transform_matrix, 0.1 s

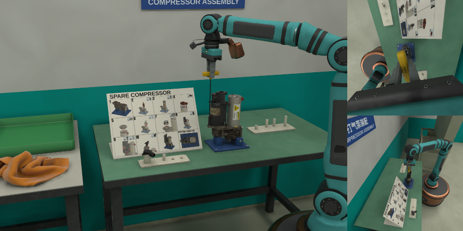R 548 311 1094, 0 0 -100, 100 -9 0, 17. Camera -814 1163 1444, 85 -42 -32, -44 -90 0
matrix: 0.088 0.996 -0.004 0.548 0.996 -0.088 0.000 0.311 0.000 -0.004 -1.000 1.094; gripper: 0.017

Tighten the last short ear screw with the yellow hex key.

matrix: 0.061 0.998 -0.004 0.548 0.998 -0.061 -0.001 0.310 -0.001 -0.004 -1.000 1.100; gripper: 0.000
